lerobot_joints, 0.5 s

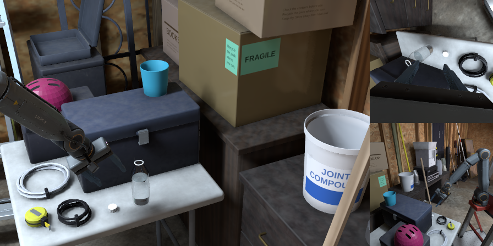R joints 15 3 138 8 7 -64, 558 -130 910, 53 -13 -84, -54 71 -45, 80. Torso joints 541. Camera -519 -808 1854, 80 31 -51, 36 -93 -1
{"j1.pos": 15.4, "j2.pos": 2.8, "j3.pos": 138.0, "j4.pos": 7.6, "j5.pos": 6.5, "j6.pos": -64.4, "grip.pos": 63, "t1.pos": 541.1}

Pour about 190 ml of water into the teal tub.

{"j1.pos": 15.6, "j2.pos": 1.1, "j3.pos": 140.3, "j4.pos": 13.5, "j5.pos": 1.2, "j6.pos": -61.0, "grip.pos": 63, "t1.pos": 541.1}
